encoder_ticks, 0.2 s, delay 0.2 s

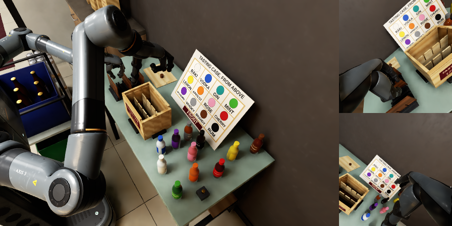R joints 73 78 -32 114 81 -97 51, 559 -236 472, 0 0 -100, 100 0 0, 96, tips 17 -13 122, 29 106 123, 6 107 125, -13 40 67. L joints 50 65 -53 125 46 -77 65, 564 144 190, -3 1 -100, -100 8 3, 13, tips 16 -32 123, 25 -62 124, 6 -61 124, -13 -40 66. Torso joints 657. Base. Camera 314 -705 911, 35 53 -77, 83 -56 -1
2883,2930,1681,3344,2971,949,2624,96,17,-13,122,29,106,123,6,107,125,-13,40,67,2612,2789,1446,3473,2574,1174,2790,13,16,-32,123,25,-62,124,6,-61,124,-13,-40,66,657,0,0,2048

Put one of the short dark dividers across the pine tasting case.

2885,2929,1680,3341,2970,948,2622,96,17,-13,122,29,106,124,6,107,125,-13,40,66,2482,2932,1468,3501,2540,1338,2755,12,16,-32,123,25,-61,124,6,-61,124,-13,-40,66,656,0,0,2048
